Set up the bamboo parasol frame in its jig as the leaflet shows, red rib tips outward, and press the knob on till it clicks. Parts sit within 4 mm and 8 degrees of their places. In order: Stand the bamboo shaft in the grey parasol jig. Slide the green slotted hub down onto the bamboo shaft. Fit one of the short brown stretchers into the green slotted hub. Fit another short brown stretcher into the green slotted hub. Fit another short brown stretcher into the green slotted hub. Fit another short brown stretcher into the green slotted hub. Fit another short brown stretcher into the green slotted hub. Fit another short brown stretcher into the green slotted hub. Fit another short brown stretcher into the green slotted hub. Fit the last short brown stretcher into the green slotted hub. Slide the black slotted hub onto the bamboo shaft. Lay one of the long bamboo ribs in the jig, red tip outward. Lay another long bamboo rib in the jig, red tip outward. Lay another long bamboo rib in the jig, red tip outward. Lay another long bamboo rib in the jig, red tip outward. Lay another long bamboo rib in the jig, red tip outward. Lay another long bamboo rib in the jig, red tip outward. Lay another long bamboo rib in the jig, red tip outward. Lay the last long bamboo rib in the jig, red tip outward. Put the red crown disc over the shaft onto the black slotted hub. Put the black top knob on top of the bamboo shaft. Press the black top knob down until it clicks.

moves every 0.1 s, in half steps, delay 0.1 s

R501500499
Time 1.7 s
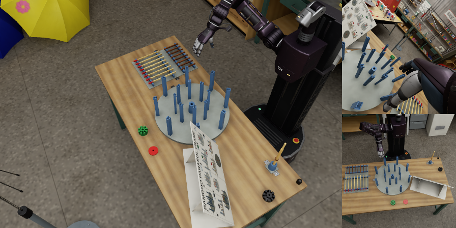C554 R530744527500600500418500443080t513490603i518589604m503590605r489590602l476588586e575718600

hold
Ri501500500r500491501l500498501
Rm501500500r500464495l502480506
Ri502500500m502500500r502447473l505455497
Rr502458456l506449473
Rr502481463l503469461
Rl502491469
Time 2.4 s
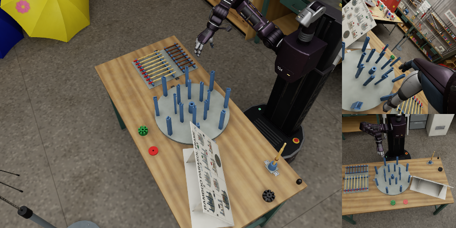C554 R530744527500600500418500443080t513490603i520589604m505590605r491536576l481542582e575718600

Rl500500489
Rr500501496l501500496
R501494499r500500498
R501482499e500486500
R503468497r500500499e501470501
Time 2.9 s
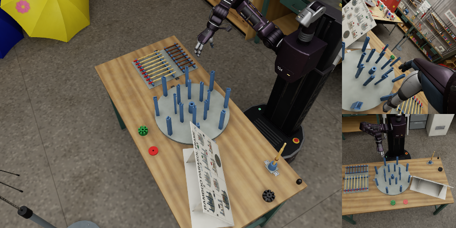C554 R530744527500600500418500443080t513489603i520589604m505590605r491534556l482532551e575718600

R504454499e500458500
R504446499e500454500
R501444499e500452500
R501450499e500454500
R501458499e500458503
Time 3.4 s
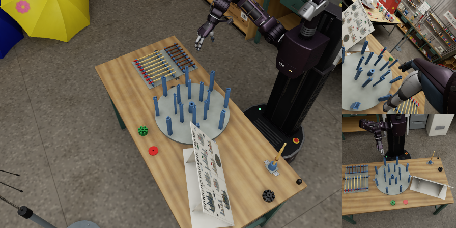C554 R530733527500600500418500443080t513489603i520589604m505590605r492533556l482532551e575708599

R501456499e500458503
R501454499e499456501
R501452499e500454500
R501456499e500456503
R501458499e500458503
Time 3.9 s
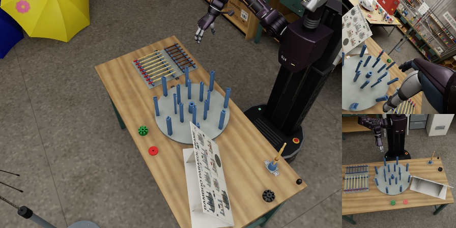C554 R530721527500600500418500443080t513489603i520589604m505590605r492533556l482532551e575696599

R501468499e499462504
R504482499e499478504
hold
hold
hold
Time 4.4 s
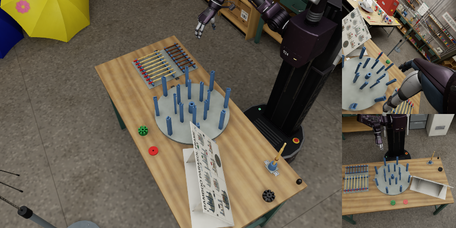C554 R530715527500600500418500443080t513489603i520589604m505590605r492533556l482532551e575689600

hold
R501498499
B501503508
B503510524
B506517542
B508523555
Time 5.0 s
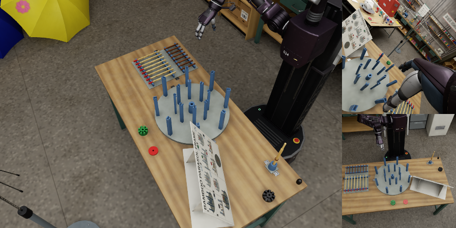C554 R531715523500600499420500441080t513489603i520589604m505590605r492533556l482532551e574689596

B508525560
B507523556
B506517542
B503509524
hold
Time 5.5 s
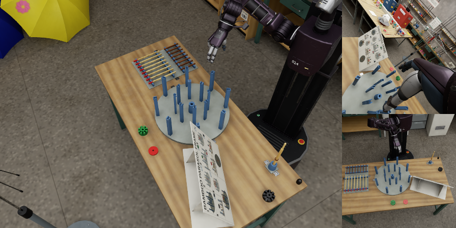C554 R540715484500600500432500426080t513489603i520589604m505590605r492533556l482532551e569689566

hold
hold
hold
hold
hold
